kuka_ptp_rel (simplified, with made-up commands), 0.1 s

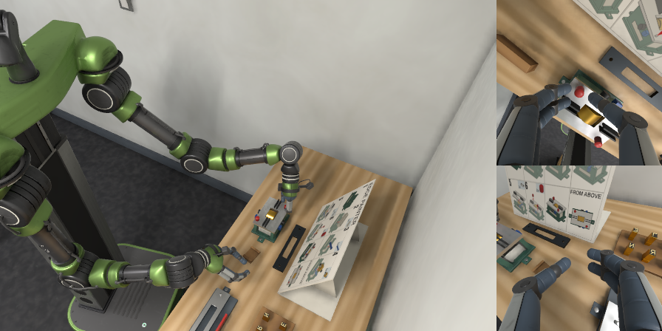R joints -6 -1 112 52 -73 60, 600 -61 115, 78 24 -58, 29 -96 0, 24, tips 0 -21 146, 12 20 147, -12 20 147. L joints 6 39 70 34 -100 108, 693 240 100, -3 10 -99, 27 -96 -11, 24, tips 0 22 145, 12 -20 146, -12 -19 146. Torso joints 567. Base. Camera 744 -616 1229, -16 66 -74, 97 24 1

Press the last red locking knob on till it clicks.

R: GRIP(24.4)
L: PTP_REL {A1 1.17, A2 -0.28, A3 0.09, A4 2.11, A5 -0.05, A6 -0.59}
L: GRIP(24.7)
